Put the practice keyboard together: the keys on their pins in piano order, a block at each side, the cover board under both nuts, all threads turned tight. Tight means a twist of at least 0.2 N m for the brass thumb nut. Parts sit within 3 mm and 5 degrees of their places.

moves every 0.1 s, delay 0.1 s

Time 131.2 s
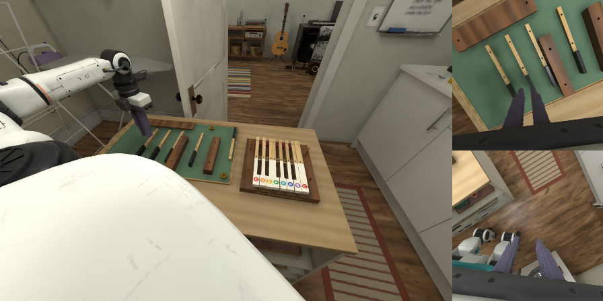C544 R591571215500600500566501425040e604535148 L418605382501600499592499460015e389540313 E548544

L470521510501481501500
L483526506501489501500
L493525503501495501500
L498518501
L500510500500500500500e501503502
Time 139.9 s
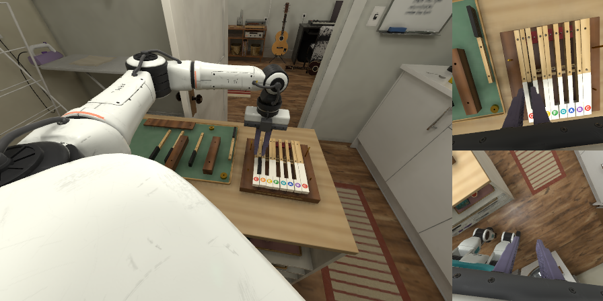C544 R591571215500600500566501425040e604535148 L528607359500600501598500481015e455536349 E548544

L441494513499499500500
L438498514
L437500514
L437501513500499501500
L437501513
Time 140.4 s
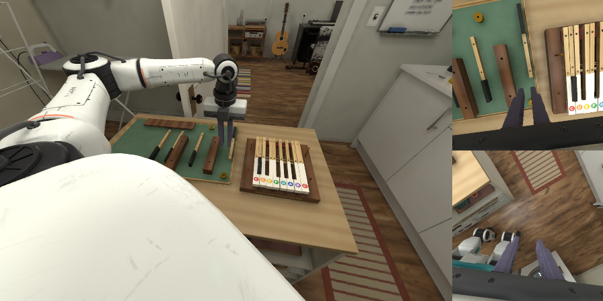C544 R591571215499600500566501425040e604535148 L492605368501600500598499482015e421536342 E548544

L437500514
L437500514
L437500514500499501500
L438500514
Re501500500 L438500514e475504474
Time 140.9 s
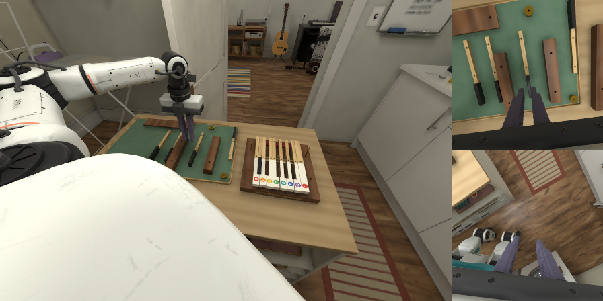C544 R591571215500600500566501425040e604535148 L460605375500600500599500483015e403536330 E548544

L437500514500499500500e479505476
L439502513e483503479
L446511511e488502484
L456520510
L472525507
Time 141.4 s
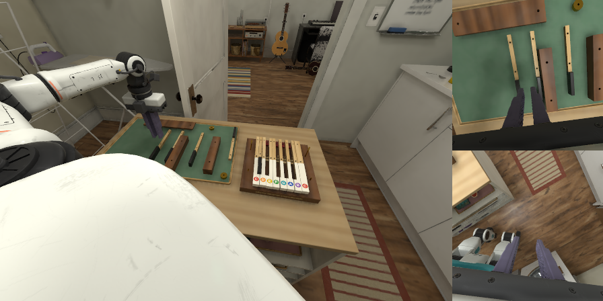C544 R591570215500600500566501425040e604534148 L428608382501600500599499484015e392538317 E548544

L487526503500499501500
L497519501
L500511500
hold
L501501500
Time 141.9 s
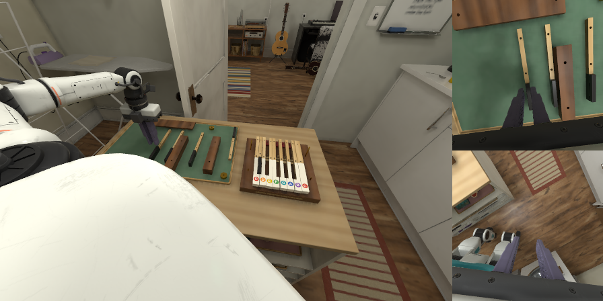C544 R591570215500600500566501425040e604535148 L423618383500600500599500485015e391538316 E548544

hold
hold
L500504500
L500508500
L500512500
L500514500
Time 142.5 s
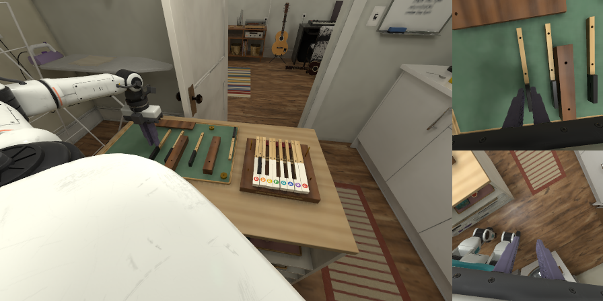C544 R591570215500600500566501425040e604535148 L423620384500600500599500485015e392537317 E548544

L500512500
L500509500
L500507500
L500505500
hold
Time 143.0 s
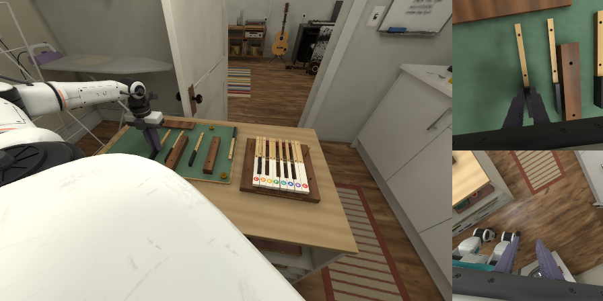C544 R591570215500600500566501425040e604535148 L423626384500600500599500485015e392537318 E548544

hold
hold
L500500500500500500485
hold
hold
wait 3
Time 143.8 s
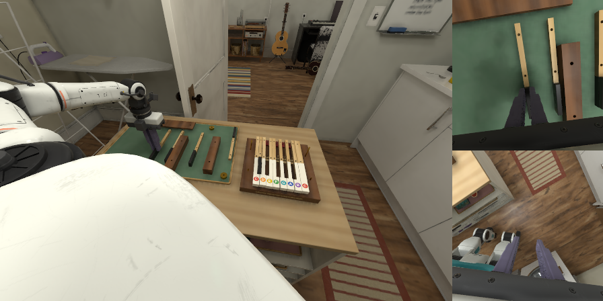C544 R591570215500600500566501425040e604535148 L423626383500600500599500485010e392537318 E548544

L500497500
L500492500
L500482500e497504494
L500471500
L501462500
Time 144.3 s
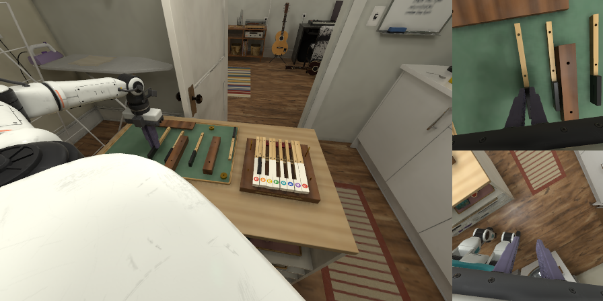C544 R591571215500600500566501425040e604535148 L423619384500600500599500485010e391539316 E548544

L503457499
L515461496
L534471492
L550483490500501500500
L558494488
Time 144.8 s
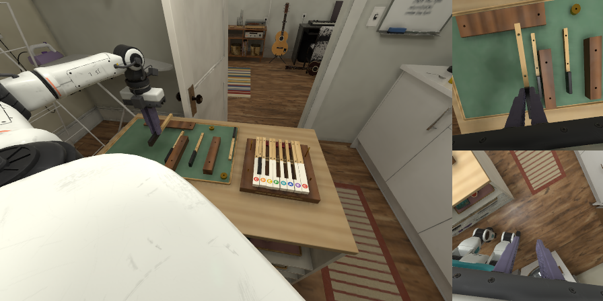C544 R591571215500600500566500425040e604535148 L437601380500600501599500484010e393537319 E548544

L560499487
L561500487499501500500
L561500487
L561500487
L561500487
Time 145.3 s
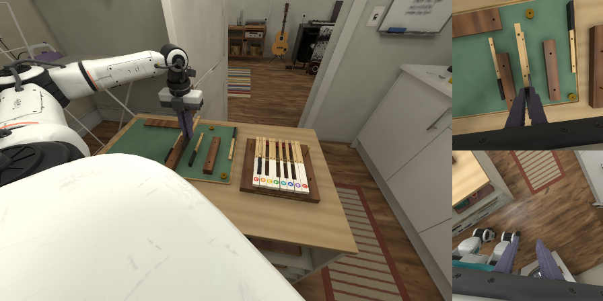C544 R591571215500600500566500425040e604535148 L467600374499600500599501483010e403536330 E548544

L560500487500501499500
L560500487
L561500487
L561500487
L560500487501501499500
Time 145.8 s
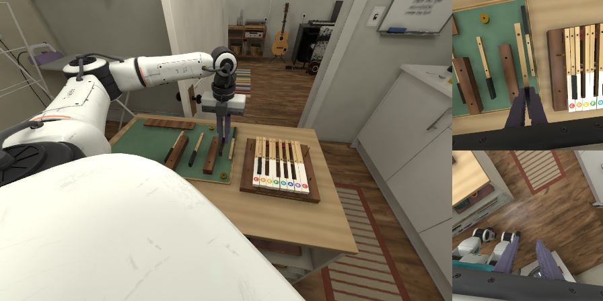C544 R591571215500600500566500425040e604535148 L504601365499600499598501483010e432537346 E548544

L560500487
Re499500500 L560499487e554487507
L556504488e550486503
L548512490501501499500
L533520493500501499500
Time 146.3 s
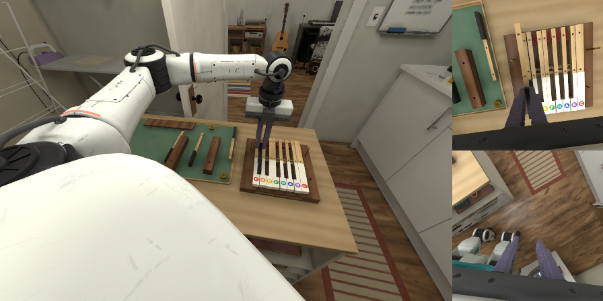C544 R591571215500600500566500425040e604535148 L532602359499600500598501482010e456533349 E548544

L515524498
L503521500
L500514500
L499507500
hold
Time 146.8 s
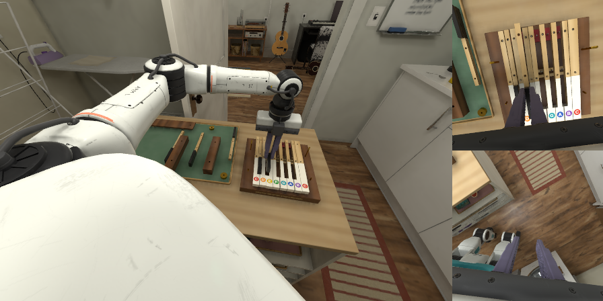C544 R591571215500600500566501425040e604535148 L539612357500600500598500481010e464537349 E548544

hold
L500500500
hold
L500501500
L500503500
L500504500
L500505500
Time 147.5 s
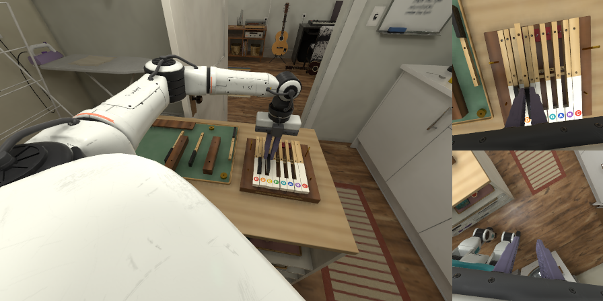C544 R591571215500600500566501425040e604535148 L539613358500600500598500481010e464538349 E548544

L500505500
L500505500
L500505500
L500505500
L500505500
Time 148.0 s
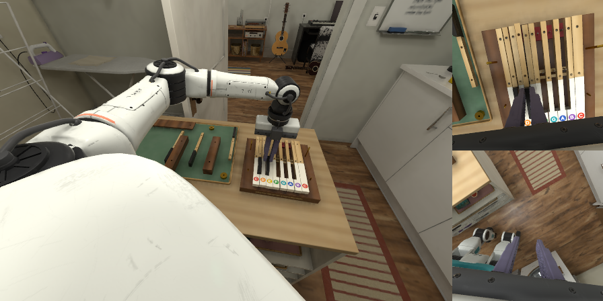C544 R591571215500600500566501425040e604535148 L539616357500600500598500481010e464539349 E548544

L500505500
L500505500
L500504500
L500503500
hold
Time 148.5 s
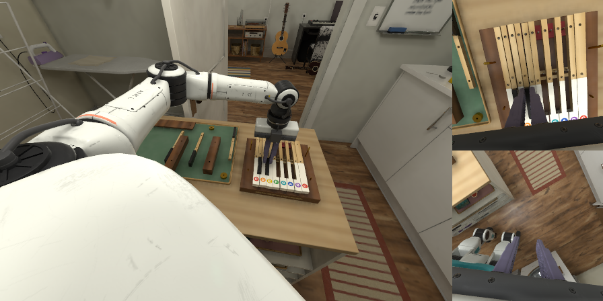C544 R591571215500600500566501425040e604535148 L539618358500600500598500481010e465540349 E548544

hold
L500501500500500500510
L500501500500500500505
hold
hold
hold
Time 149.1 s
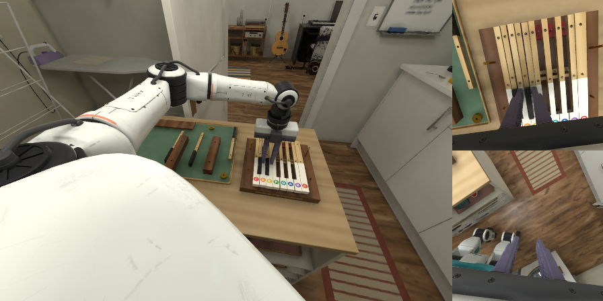C544 R591571215500600500566501425040e604535148 L539619358500600500598500481020e465541348 E548544

hold
L500499500
L500494500
L500487500
L498477500
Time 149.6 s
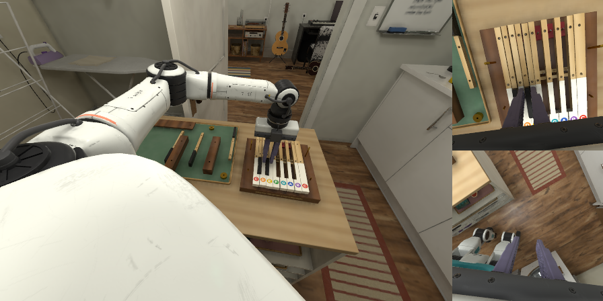C544 R591571215500600500566501425040e604535148 L539617358500600500598500481015e465540349 E548544

L494469501
L479473506
L463483510500499500500
L454492512
L451497512
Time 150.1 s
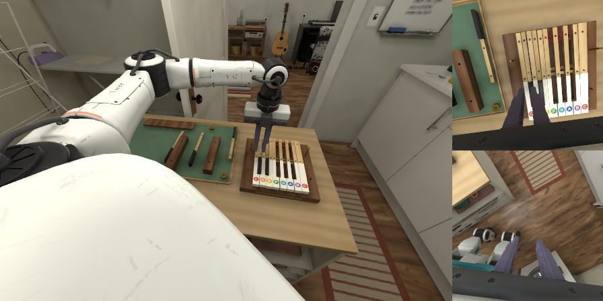C544 R591571215500600500566501425040e604535148 L527605361501600501598499482015e455535349 E548544

L450500512499499501500
L450500513
L451500513
L451501512
L450501512500499500500
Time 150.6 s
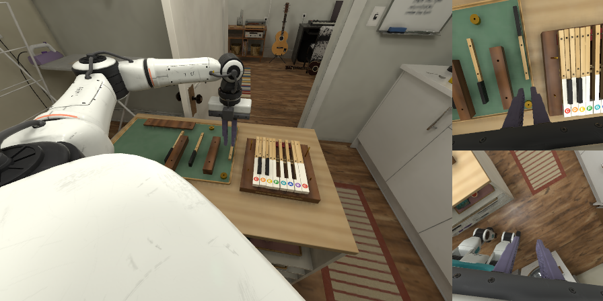C544 R591571215500600500566501425040e604535148 L500604368501600500598499483015e430536345 E548544

L450500513
L451501513500499501500
L453503512
L458512511
L467522509
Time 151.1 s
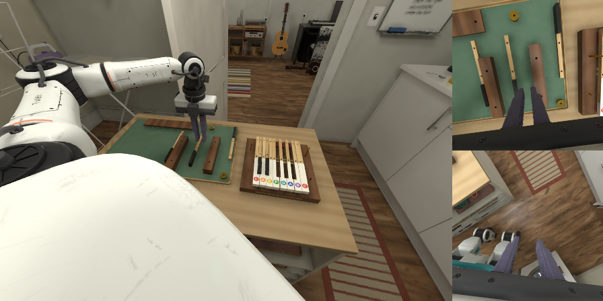C544 R591571215500600500566501425040e604535148 L473606375501600500599499484015e410536335 E548544

L480526505
L491523502
L497517501500499500500
L499510500
L500504500
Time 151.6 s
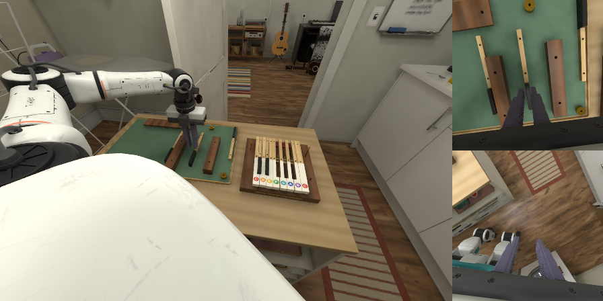C544 R591571215500600500566501425040e604535148 L465618377500600500599500485015e406537332 E548544

hold
hold
L500504500
L500508500
L500512500
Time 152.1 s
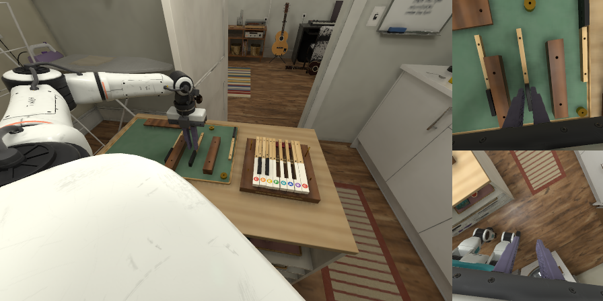C544 R591571215500600500566501425040e604535148 L465619377500600500599500485015e406537332 E548544

L500514500
L501512500
L501509500
L500507500
L500505500
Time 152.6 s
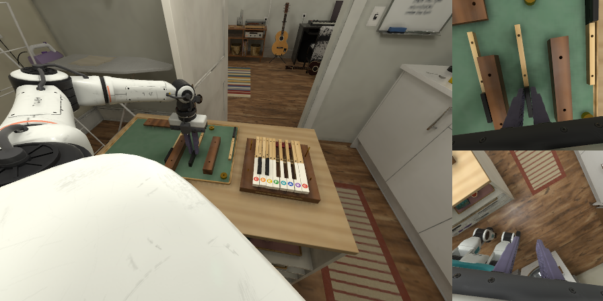C544 R591571215500600500566501425040e604535148 L465626377500600500599500485015e407538333 E548544

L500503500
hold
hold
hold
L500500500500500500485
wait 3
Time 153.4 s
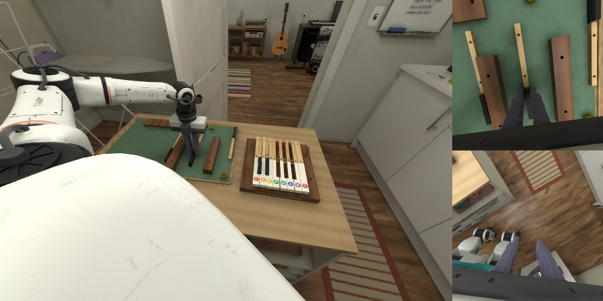C544 R591571215500600500566501425040e604535148 L465626377500600500599500485015e407538333 E548544

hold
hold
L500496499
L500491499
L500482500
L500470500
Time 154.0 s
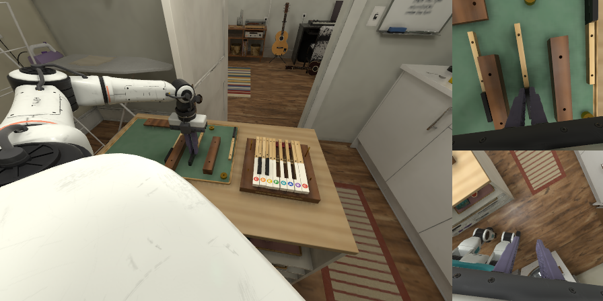C544 R591571215500600500566501425040e604535148 L465624377500600500599500485010e407538333 E548544

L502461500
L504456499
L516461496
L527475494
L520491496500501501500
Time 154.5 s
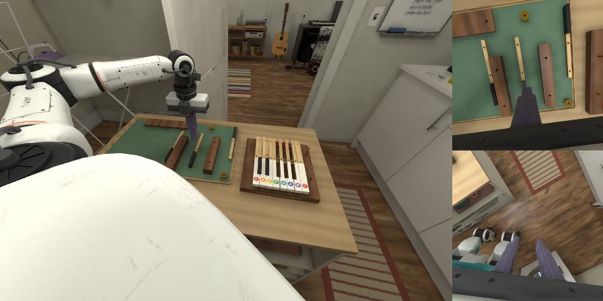C544 R591571215500600500566501425040e605535148 L470603376501600500599499485000e406536333 E548544

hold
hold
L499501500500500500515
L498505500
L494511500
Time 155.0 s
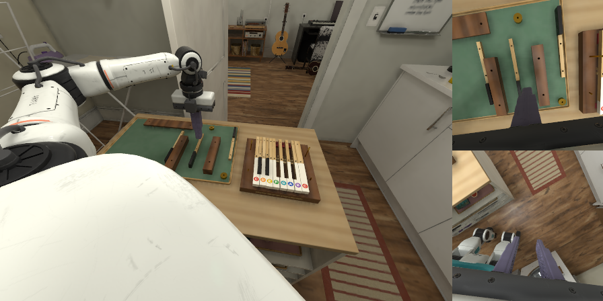C544 R591571215500600500566501425040e604535148 L473603375500600500599500484000e409536335 E548544

L490519500
L487525500500499500500
L486526501
L487524501
L491517500
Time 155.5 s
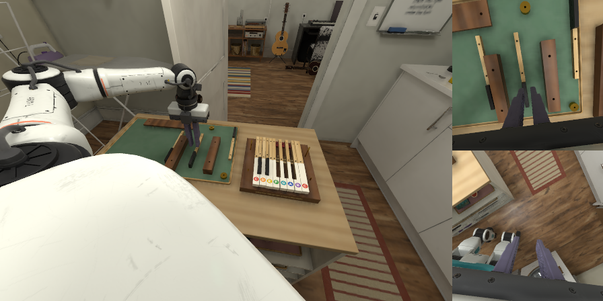C544 R591571215500600500566501425040e604535148 L467614375500600500599500485015e406537333 E548544

L495509500
L498504500
hold
hold
hold
L500503500
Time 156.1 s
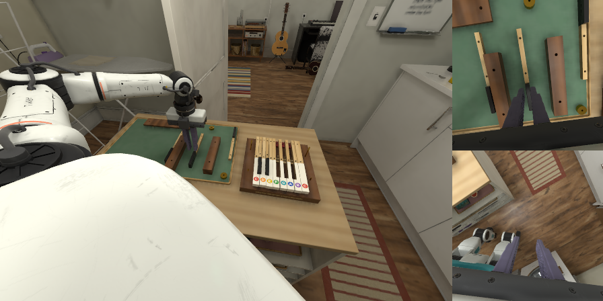C544 R591571215500600500566501425040e604535148 L465618375500600500599500485015e405537332 E548544

L500507500
L500512500
L500514500
L500513500
L500509500
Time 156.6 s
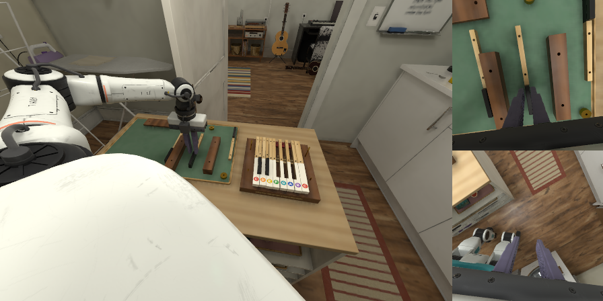C544 R591571215500600500566501425040e604535148 L465623375500600500599500485015e406537332 E548544

L500506500
L500505500
hold
hold
hold
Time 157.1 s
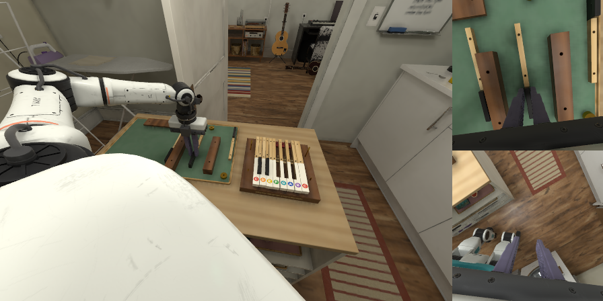C544 R591571215500600500566501425040e604535148 L465626375500600500599500485015e407538333 E548544

L500500500500500500485
hold
hold
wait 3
L500497500
L500492499
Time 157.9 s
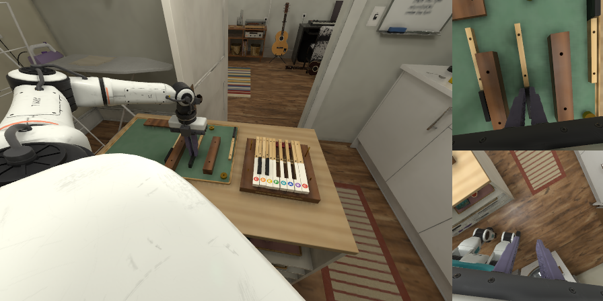C544 R591571215500600500566501425040e604535148 L465626375500600500599500485010e407538333 E548544

L501482500
L500470500
L501461500
L504456499
L516460496499500500500
